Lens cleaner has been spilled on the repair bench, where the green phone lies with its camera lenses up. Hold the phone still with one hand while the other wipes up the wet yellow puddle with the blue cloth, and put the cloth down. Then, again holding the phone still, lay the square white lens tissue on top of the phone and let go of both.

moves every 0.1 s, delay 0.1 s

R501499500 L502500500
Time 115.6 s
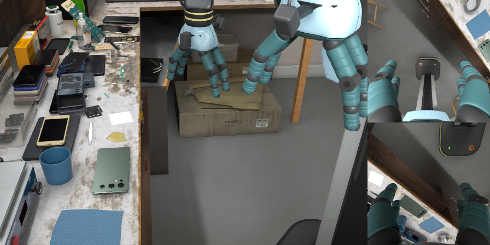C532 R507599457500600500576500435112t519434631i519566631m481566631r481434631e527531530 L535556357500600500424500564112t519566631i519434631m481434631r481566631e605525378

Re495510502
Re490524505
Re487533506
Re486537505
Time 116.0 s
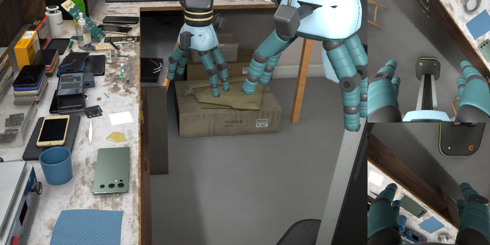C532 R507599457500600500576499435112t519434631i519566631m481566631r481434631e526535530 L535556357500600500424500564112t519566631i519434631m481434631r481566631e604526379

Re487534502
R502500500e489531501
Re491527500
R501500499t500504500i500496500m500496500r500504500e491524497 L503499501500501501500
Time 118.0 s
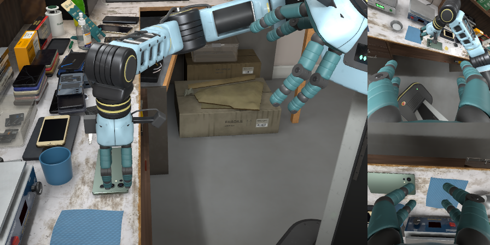C532 R464623399495600501508501400051t519466631i519534631m481534631r481466631e501576467 L532557385437571533495455589112t519566631i519434631m481434631r481566631e642518354

R480535473498511503500 L499502521503514518500
R485532480 L499502521503515519500
R492522489 L499501521503515519500
L499502521503514519500
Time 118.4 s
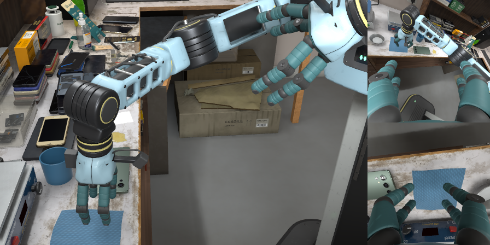C532 R458634391494600501499501400052t519466631i519534631m481534631r481466631e505577455 L531557392431557545518454587112t519566631i519434631m481434631r481566631e643524349

L499502521503514518500
L499502522503514518500
L498502521504515518500
L498502521504515519500
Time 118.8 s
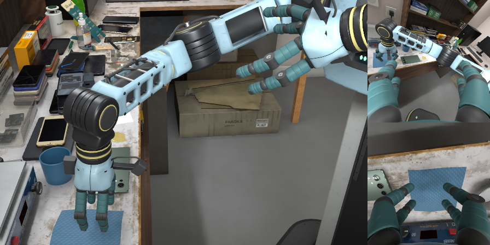C532 R458635390493600500499500400052t519466631i519534631m481534631r481466631e506578453 L530558400429539559543458580112t519566631i519434631m481434631r481566631e642536343

L498503521504514519500
L498502521503514518500
L499501515502510513500
R501499501
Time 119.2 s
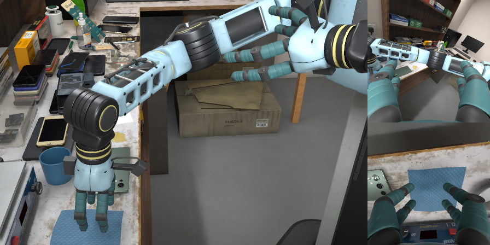C532 R458635390493600500499500400052t519466631i519534631m481534631r481466631e506578453 L529558408435520573566468568112t519566631i519434631m481434631r481566631e636557340

hold
hold
hold
hold
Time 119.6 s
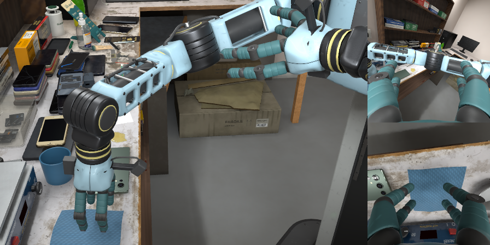C532 R458635390493600500499500400052t519466631i519534631m481534631r481466631e506578453 L529558409435519574567469567112t519566631i519434631m481434631r481566631e635559340

hold
R503498501 L502499502
L503499502
hold
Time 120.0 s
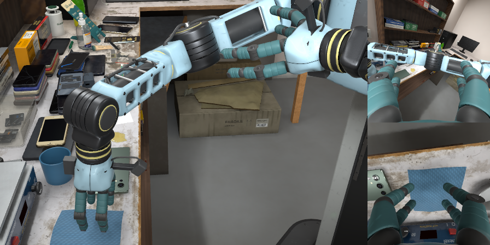C532 R458635390493600500499500400052t519466631i519534631m481534631r481466631e506578454 L529558409435519574567468567112t519566631i519434631m481434631r481566631e635558340

hold
hold
R501506500
R500513500
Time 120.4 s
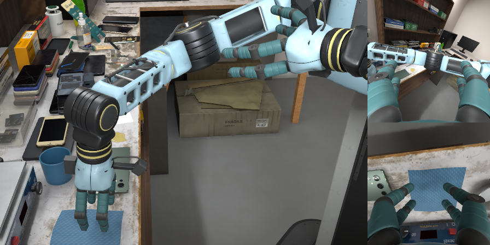C532 R458636390493600500498500400052t519466631i519534631m481534631r481466631e506578453 L529558409435519574567468567112t519566631i519434631m481434631r481566631e635558340

R500517500
R500516500
R501513501
R501510501
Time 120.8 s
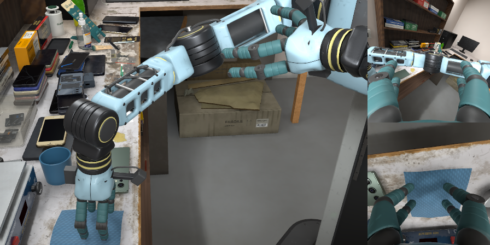C532 R457641390493600500498500400052t519466631i519534631m481534631r481466631e507579451 L529558409435519574567468567112t519566631i519434631m481434631r481566631e635558340

hold
hold
hold
hold
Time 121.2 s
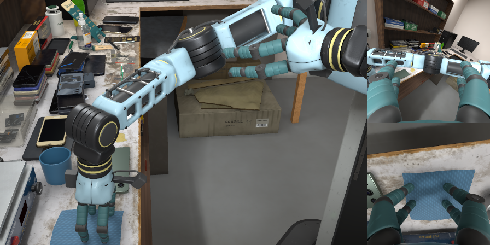C532 R457643390493600500499500400052t519466631i519534631m481534631r481466631e508580450 L530558409435519574567469567112t519566631i519434631m481434631r481566631e635559340

hold
Rt500505500i500495500m500495500r500505500
hold
Rt500505500i500495500m500495500r500505500
